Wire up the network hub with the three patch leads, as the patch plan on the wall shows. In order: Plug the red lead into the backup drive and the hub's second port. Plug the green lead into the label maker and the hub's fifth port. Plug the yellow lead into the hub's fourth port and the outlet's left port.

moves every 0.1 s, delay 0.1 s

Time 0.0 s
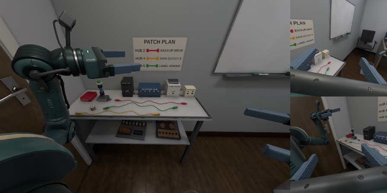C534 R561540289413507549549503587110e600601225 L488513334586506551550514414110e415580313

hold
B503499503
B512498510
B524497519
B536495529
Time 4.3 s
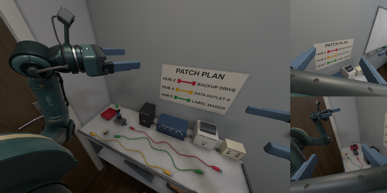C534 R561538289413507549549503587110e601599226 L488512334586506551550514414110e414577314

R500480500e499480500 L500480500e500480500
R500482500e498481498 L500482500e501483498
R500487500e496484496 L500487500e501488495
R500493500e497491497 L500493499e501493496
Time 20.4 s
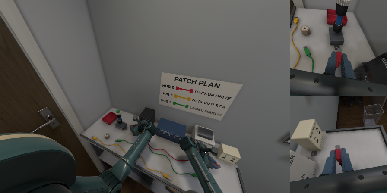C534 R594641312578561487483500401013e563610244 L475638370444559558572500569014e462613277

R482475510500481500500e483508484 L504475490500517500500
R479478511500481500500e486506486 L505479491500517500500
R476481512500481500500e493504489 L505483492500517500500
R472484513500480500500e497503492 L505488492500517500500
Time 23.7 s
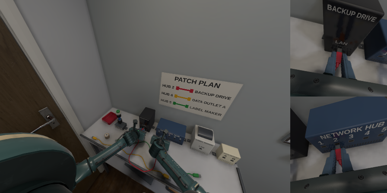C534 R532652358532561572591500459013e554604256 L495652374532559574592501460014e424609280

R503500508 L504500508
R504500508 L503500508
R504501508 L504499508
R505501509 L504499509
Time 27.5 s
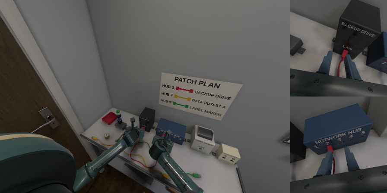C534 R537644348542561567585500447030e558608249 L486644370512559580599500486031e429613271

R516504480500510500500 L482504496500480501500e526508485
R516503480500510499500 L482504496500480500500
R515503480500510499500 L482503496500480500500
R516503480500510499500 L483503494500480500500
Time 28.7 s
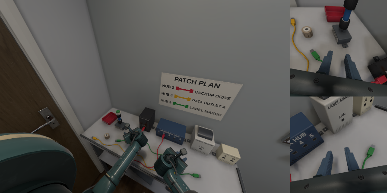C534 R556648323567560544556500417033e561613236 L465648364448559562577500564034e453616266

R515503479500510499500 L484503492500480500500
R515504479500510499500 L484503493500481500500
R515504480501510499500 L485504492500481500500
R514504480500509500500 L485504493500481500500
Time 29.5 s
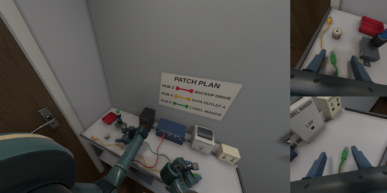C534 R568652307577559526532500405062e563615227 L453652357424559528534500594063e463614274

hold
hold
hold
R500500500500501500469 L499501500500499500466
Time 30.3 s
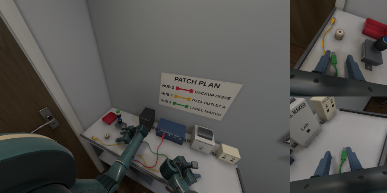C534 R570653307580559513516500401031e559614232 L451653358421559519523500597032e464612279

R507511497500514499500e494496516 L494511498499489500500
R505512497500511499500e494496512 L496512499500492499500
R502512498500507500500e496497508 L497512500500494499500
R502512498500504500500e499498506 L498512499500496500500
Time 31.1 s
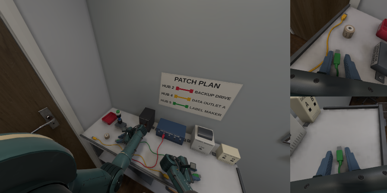C534 R573662306581558498498500400031e556612239 L449662357420559507509500600029e466609285

R500505500 L500506500
R500505500 L500505500
hold
R500503500500500501500
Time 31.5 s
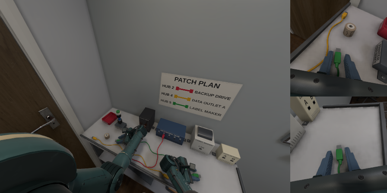C534 R573663306581558498497500400031e556612240 L449663357419559507509500600029e467609286

hold
hold
R500503500499500501469 L500502500500500499471
hold
hold
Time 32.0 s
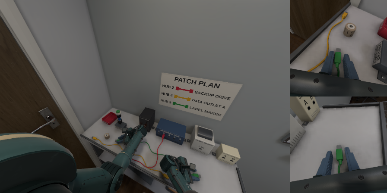C534 R572663307581559498497501400022e555612240 L449663357420559507509500600015e466609286

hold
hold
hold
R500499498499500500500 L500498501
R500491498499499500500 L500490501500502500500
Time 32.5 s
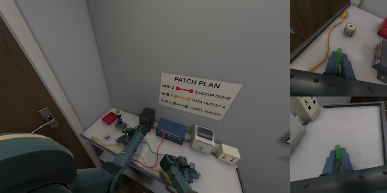C534 R572663307581559498497501400013e556612240 L449663357420559507508500600014e466609286

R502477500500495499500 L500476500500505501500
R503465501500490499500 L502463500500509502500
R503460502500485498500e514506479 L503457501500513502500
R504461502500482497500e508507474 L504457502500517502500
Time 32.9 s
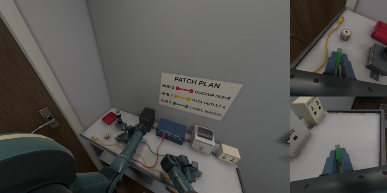C534 R573654306581558504505500400014e560613236 L450654357420559513516500599015e465611281

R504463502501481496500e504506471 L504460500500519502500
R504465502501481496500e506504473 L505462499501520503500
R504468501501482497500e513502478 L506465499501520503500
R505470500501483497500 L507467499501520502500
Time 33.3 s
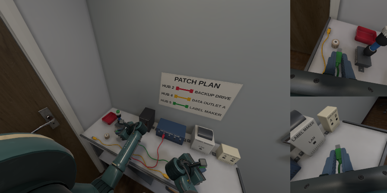C534 R574638307580555526531500405013e563616225 L451637357425557534541500591014e458615272

R504471500501484498500 L507468498501519502500
R503472500501485498500 L508470497501519502500
R503473499501485499500 L509472496502519501500
R503475498501486499500 L512473495502520501500
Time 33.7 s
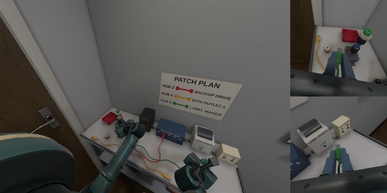C534 R576626307573551545553500415013e572615218 L454623356436554555565500576014e450616266

R503476497501487499500 L514474494501520501500
R503478497501487499500 L516476493501520501500
R502480497501488499500 L519478491501519500500
R502482497501489500500 L521481489501519500500
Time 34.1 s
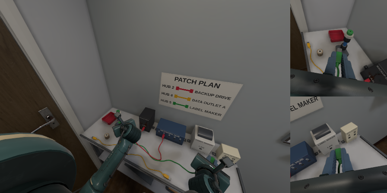C534 R577614306562549561570500429013e584611212 L461611353457552574586500550014e440616262

R503485497500489500500 L525483488501520500500
R503488496500490500500 L529486486501520500500
R503491496500491500500 L534488484501520500500e494499494
R502494496500492501500 L538492482500519500500e498499494
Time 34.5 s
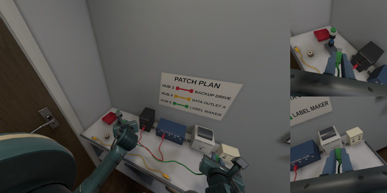C534 R578608305553549569579500439013e590608209 L471604349477551583596499527014e436616260

R502497497499492501500 L544496480500519500500e500500496
R502501498499493501500 L549501478500520500500e502500497
R502506499499494501500 L552506478499519500500
R502510499499495501500 L554511478499517499500
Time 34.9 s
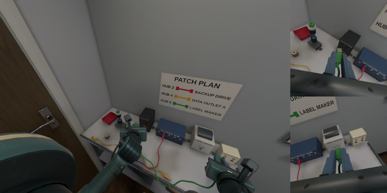C534 R579607303544550575586501449013e596604204 L489602340501550586600500499014e436616258

R501514500498495501500 L555516479499515499500e509501507
R501518502498496501500 L553521480498513500500e509501513
R501521504498497501500 L551525483498511501500e510500519
R501524506498497501500 L549528486498510500500e512499522
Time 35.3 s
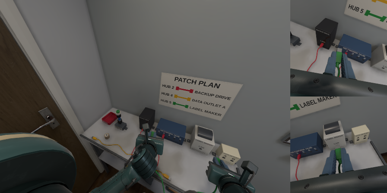C534 R580613304538552576589501455013e600601201 L512609332520552583597500477014e440616260

R501528509498497501500 L547532490497508500500e515499520
R502531512498498501500 L545536494497507500500
R502534515498499501500 L543539499497506501500
R503538518498499501500 L539542504497505501500
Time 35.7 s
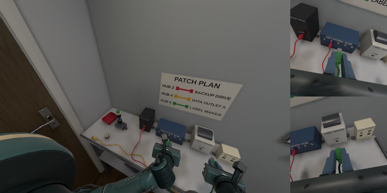C534 R580624307535555576591501458013e600602201 L532622327529555578594499466014e447616268

R504541522498499501500 L535543511497504501500
R506542526498499501500 L531544517
R506538527498499501500 L525541520498501500500e521495517
R507532525 L519534522498501500500
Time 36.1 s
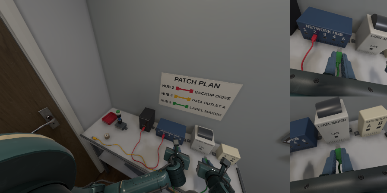C534 R582641317533558575591500459013e596605207 L547640331532558575592500460014e457615271

R506523521499500501500 L513524520
R506514516 L508514516499500500500
R504507510 L504507510
hold
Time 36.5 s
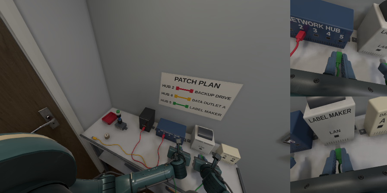C534 R585651326532559574591501459013e593607215 L554651339533559574591499459014e463613277

hold
hold
R502500504 L502502504
R504500508 L504504508
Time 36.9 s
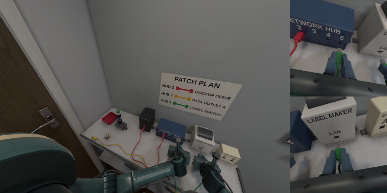C534 R585652327532559574591501459013e593607216 L554651340533559573591499460014e464613278

R505500511 L505505510
R505501510 L505504510
R504500509 L504502509
R503500508 L503500507
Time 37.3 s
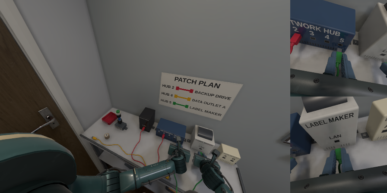C534 R587652331532559574591501459013e593607219 L556653344533559574591499460014e467611280

R503500508 L503499507
R504500508 L503500508
R504500507 L504500508
R503500507 L503500508
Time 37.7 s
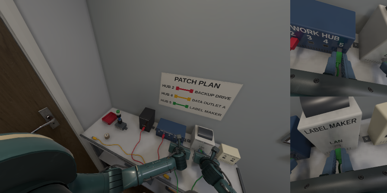C534 R589652334532559574591501459013e593606222 L557653347533559573591499460014e469610282

R504500508 L504500509
R505500510 L504500509
R505500511 L504500510
R506500512 L505500511
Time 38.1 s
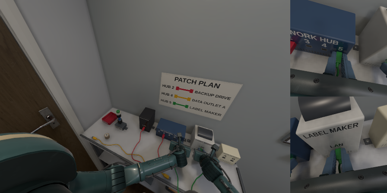C534 R590652337532560574591501459013e593606225 L559653350533560573591499460014e471609284

L505500512
hold
hold
R504501507 L503500507
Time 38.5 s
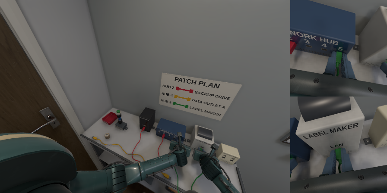C533 R590652338532560573591501459013e593606227 L559653350533560573591500459014e472609285

R502501502e497502496 L501500503
R500501499 L499500500
R499501497 L499500498
L499500498
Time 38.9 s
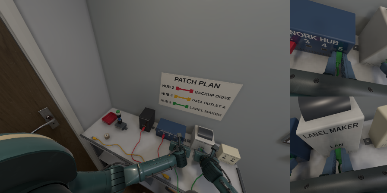C534 R589652336532559574591501459013e592606224 L558653349533560573591499459014e470609283

hold
hold
R500499499500500500500 L500499499 B500500500
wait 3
R500500500500500500517 L500500500500500500517
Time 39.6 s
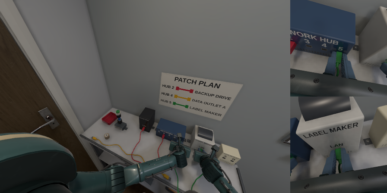C534 R589652336532559574592501460013e592606223 L558653349533559573591499460014e470609283

hold
hold
hold
R499497498 L498497498
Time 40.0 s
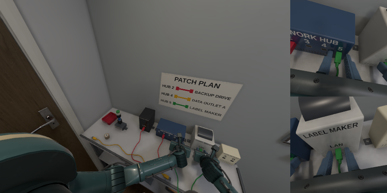C534 R589652336532559574592501460030e592606223 L559653349533559573591499460031e470609283

R497491493499501500500 L495491494
R496484487499503500500 L488484491500498500500
R496479484500508499500 L477479491499493500500
R497480483500513499500 L466479495499489501500
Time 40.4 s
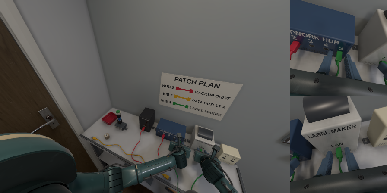C534 R588649333533559573591501458030e593606221 L556649347532560574592499460031e467610282

R499488486500516500500 L459487501499486501500
R502496488499519500500 L456496507499483501500
R504500490499520500500 L456501510498482501500
R503502491500520500500 L456501511498483501500
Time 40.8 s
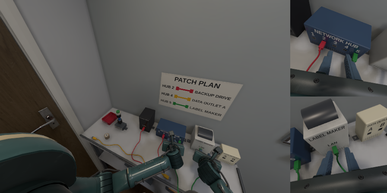C534 R588643327549560564579500439030e587609221 L540644346517561577598499479031e460613278

R503502490500520500500 L456502512498483500500
R503502490499520500500 L457501513499483500500
R503502490499519499500 L458501514498483501500
R503502490500519499500 L458501514498482501500e496501497
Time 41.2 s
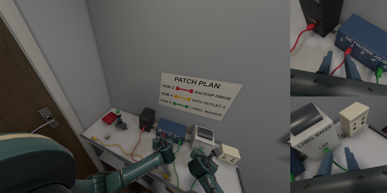C534 R590644322565560547558500419030e578612225 L522644351498563577600499504031e455614277

R502502489500520500500 L458502515498482500500
R502502489500520500532 L459502515498483500532
R501502490500519500500 L459501516498483500500
R502502490500519500500 L461501517499483500500
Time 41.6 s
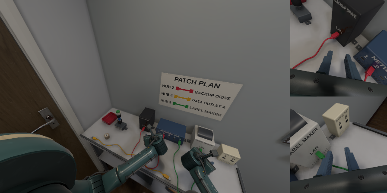C534 R590645318575560526533500406031e570613231 L504645357478566572596500529035e453614277

R501502489499520500500 L462501518499483499500
R501502489499520500500 L462501520498483499500
R501502490500519500500 L463502521498483499500
R501503490500518500500 L466503520499484500500
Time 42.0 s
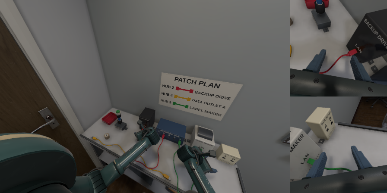C534 R591646313579561504505499400062e563612237 L487645365462568563586500552063e452613280

R500504491500515500500 L472503518499487500500
R499506493500512501500 L478505515499490500500
R500508495500508501500 L486507510499493499500
R500507498500504500500 L493507505500496500500
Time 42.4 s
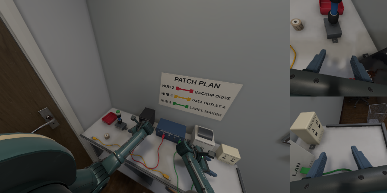C534 R591648309578561486483499402062e559611243 L475647372451569553574500567063e453611286

R500504499 L498504502
L500501500500500500500
R500500500500500500500 L500500500
hold
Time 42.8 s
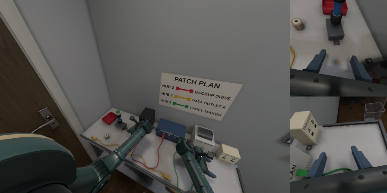C534 R591650309577561483479499402062e558610243 L473649374449569551571500570063e453611287

B500501500
B498504501
B494509502
B490515504
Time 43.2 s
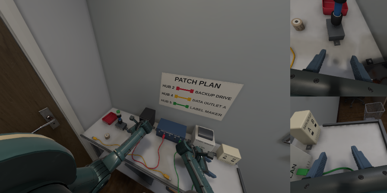C534 R591650309577561483479499402062e558610244 L473649374449569551571501570063e453611287

B487521505
B485526506
L500500500 B482530507
B480533508
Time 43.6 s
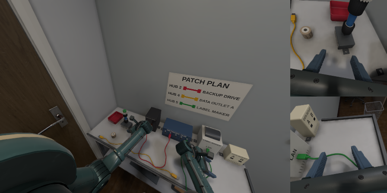C534 R591650309577561483479499402062e560610244 L473649374449569551571500570063e455611287

B479535508
B478536508
B478537509
B478537509
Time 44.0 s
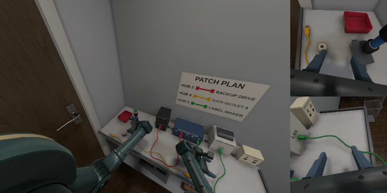C534 R591650309577561483479499402062e561610244 L473649374450569551571500570063e456611287

B479535508
B480532507
B482529507
B484526506
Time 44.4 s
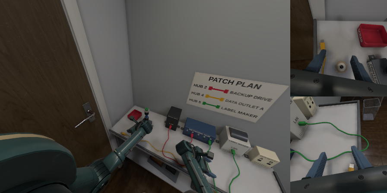C534 R591650309577561483479499402062e560610244 L473649374450570551572500570063e455611287

B487521505
B491516504
B494510503
R501501500
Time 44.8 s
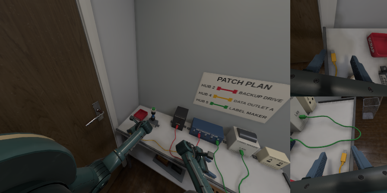C534 R591650309577561483479499402062e559610244 L473649374450569551572500570063e454611287

hold
hold
hold
hold
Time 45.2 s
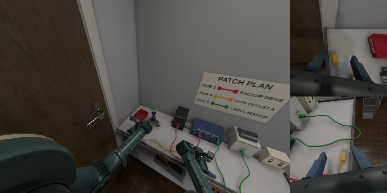C534 R591650309577561483479499402062e558610244 L473649374449569551572500570063e453611287

R502503498500508500460 L497504501499492499460
R504507496500516500460 L495509502499485499460
R503510497501517500461 L496512502499485499463
R502511497501514500500 L497513501499488499500
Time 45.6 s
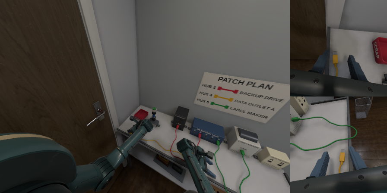C534 R592652308574561472465499406045e557609247 L472651374444570543562501579044e457610289

R501512497500511500500 L497513500500490499500
R502512498500508500500 L498513500500493499500
R501512499500505500500 L499514500500496499500
R501512500501503500500 L499513500500497499500
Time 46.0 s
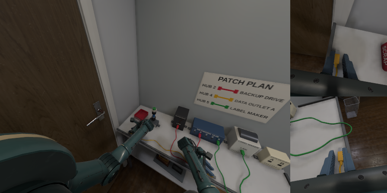C534 R592658307569561461451500413020e556604255 L471658374440572535551500586021e462607293

R500510500 L499512500
R500508500 L500509501
R500507500 L500507500
R500506500 L500507500
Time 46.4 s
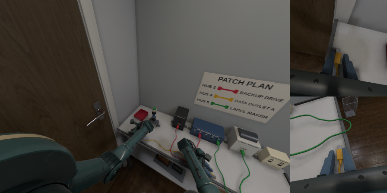C534 R593661307568562461450501413020e556603257 L470661375439571535549500587021e463606294

R500506500 L500510500
R500506500 L500511500499500499500
hold
R499503500
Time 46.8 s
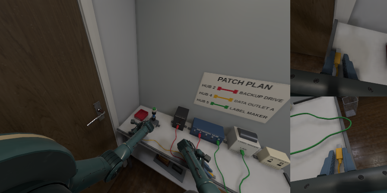C534 R593663307569562461450501413020e556603259 L471661375438571534549501587021e464606296

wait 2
L500507500
L500503500
L501502502
L502503504
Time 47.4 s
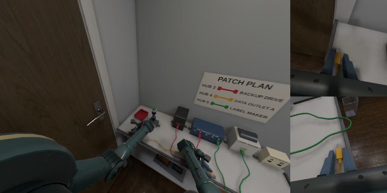C534 R593663307569561461450501413020e556602258 L471661375438571534549501587021e464606295

L503506504
L503509504
L502512503
L502514503
